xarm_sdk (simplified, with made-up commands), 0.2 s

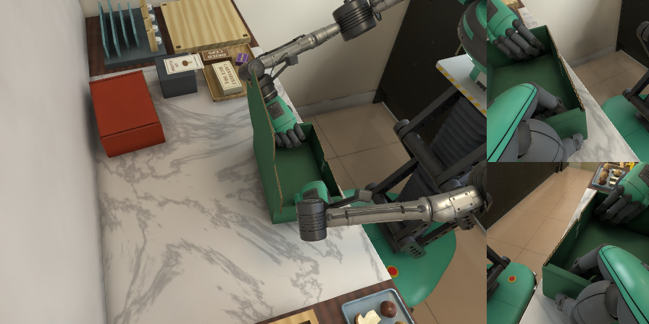R 448 -128 32, -48 1 -88, 1 100 0, 3, tips 19 41 122, 21 60 124, 4 59 123, -12 59 120, -27 60 108. L 467 115 28, -45 5 -89, 11 99 0, 4, tips 21 -38 122, 21 -56 123, 5 -57 123, -12 -60 120, -27 -60 109. Base. Camera 795 483 779, -18 -59 -79, -96 29 0
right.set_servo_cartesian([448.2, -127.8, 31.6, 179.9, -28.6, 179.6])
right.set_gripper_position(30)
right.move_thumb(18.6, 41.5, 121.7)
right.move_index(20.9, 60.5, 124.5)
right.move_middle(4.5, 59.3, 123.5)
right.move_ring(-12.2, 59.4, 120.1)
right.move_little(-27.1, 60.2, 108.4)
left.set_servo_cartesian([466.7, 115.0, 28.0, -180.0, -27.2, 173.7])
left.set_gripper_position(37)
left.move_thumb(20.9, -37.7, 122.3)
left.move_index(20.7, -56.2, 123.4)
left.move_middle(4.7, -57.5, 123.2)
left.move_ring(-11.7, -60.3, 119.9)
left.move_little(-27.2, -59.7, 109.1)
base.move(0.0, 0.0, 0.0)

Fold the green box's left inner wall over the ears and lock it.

right.set_servo_cartesian([447.9, -128.2, 29.3, 180.0, -28.7, 179.5])
right.set_gripper_position(0)
right.move_thumb(19.4, 64.8, 109.7)
right.move_index(19.7, 43.2, 117.5)
right.move_middle(4.3, 51.7, 120.5)
right.move_ring(-12.2, 58.6, 120.1)
right.move_little(-27.0, 60.2, 108.3)
left.set_servo_cartesian([464.0, 112.3, 25.4, -179.0, -30.3, 174.7])
left.set_gripper_position(0)
left.move_thumb(19.8, -65.8, 109.3)
left.move_index(19.8, -41.3, 118.4)
left.move_middle(4.7, -51.6, 121.3)
left.move_ring(-11.7, -60.1, 119.8)
left.move_little(-27.1, -59.3, 109.1)
base.move(0.6, 0.2, 0.0)
